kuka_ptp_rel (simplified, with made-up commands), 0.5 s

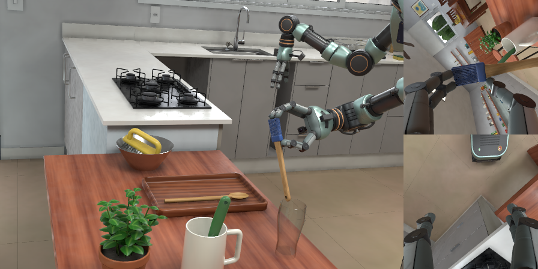R joints 27 0 87 0 -114 -90, 544 -237 293, 0 0 -100, 0 100 0, 126, tips 0 -75 146, 12 74 147, -12 74 147. L joints -58 56 120 124 84 -93, 285 585 352, 57 82 -8, -54 31 -78, 56, tips 0 36 146, 12 -40 147, -12 -34 147. Torso joints 927. Camera -42 1776 721, 39 -86 -31, -89 -44 9

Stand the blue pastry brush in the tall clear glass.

L: PTP_REL {A1 1.83, A2 0.79, A3 4.44, A4 12.60, A5 11.92, A6 10.90}
L: GRIP(41.6)
